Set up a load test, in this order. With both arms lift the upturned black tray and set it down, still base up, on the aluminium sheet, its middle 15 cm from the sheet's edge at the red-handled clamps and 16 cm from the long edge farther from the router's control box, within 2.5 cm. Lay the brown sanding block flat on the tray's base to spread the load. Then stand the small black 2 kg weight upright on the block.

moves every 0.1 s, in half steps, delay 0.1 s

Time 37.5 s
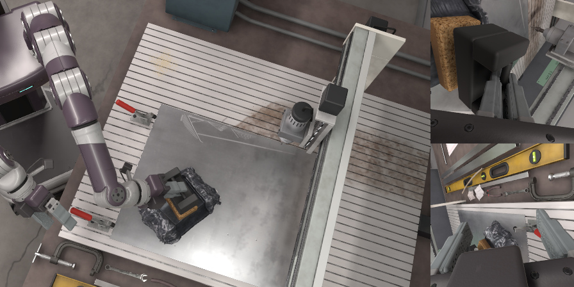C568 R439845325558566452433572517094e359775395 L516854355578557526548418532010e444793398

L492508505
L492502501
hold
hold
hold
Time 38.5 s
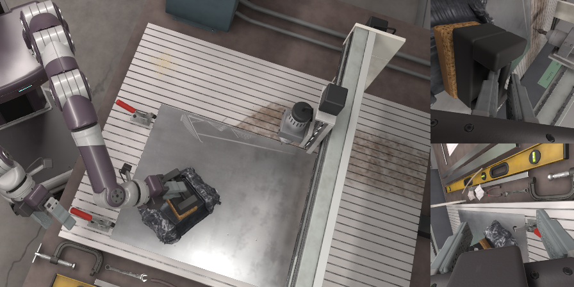C568 R438844325559566452433572517094e359775395 L515857355579556526548418532017e444794397

L490492499
L482484497500500500506
L472476494
L466472494500500500516
L460462503
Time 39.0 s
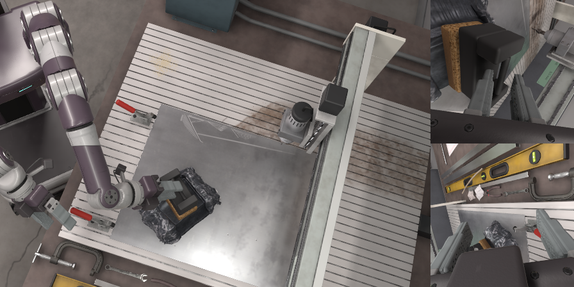C568 R439844325559566452433572517094e359775395 L510853354579556527548418532043e441792397

L451452515500500500523
L446444528
L445438538500500502519
L447438540
L453444537500498500509
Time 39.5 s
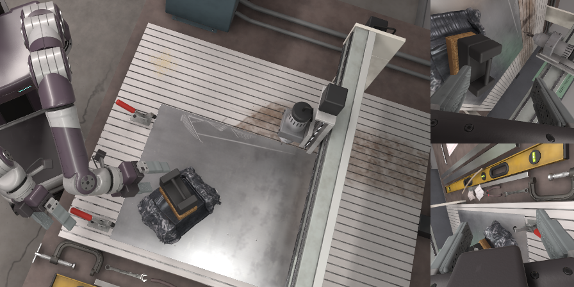C568 R439844325559566452433572517094e359775395 L496838361579556525548418532085e432775406

L466458528
L477472518
L487486511
hold
hold
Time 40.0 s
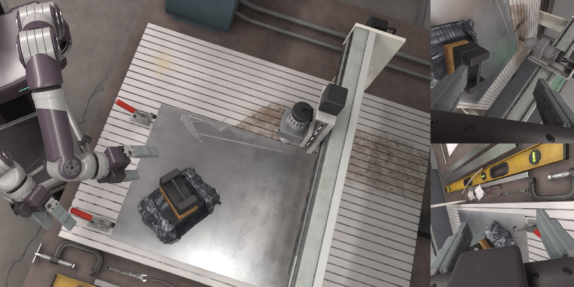C568 R439844325559566452433572517094e359775395 L491832365579556526548418532094e429769410

hold
hold
hold
L500500500
hold
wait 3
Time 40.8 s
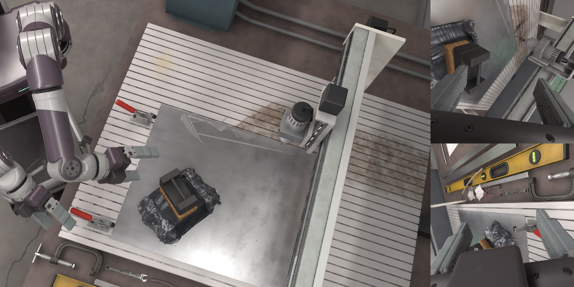C568 R439844325559566452433572517094e359775395 L491832365579556526548418532094e429770410

L500498502
hold
hold
hold
hold
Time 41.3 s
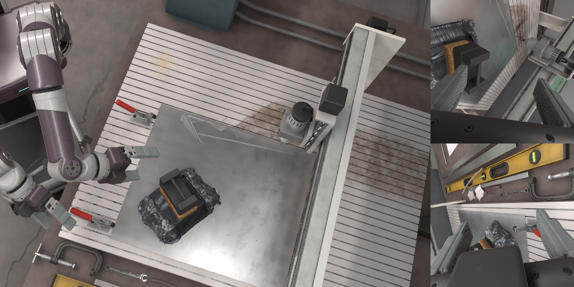C568 R439844325559566452433572517094e359775395 L491832365579556526548418532094e429770410

done
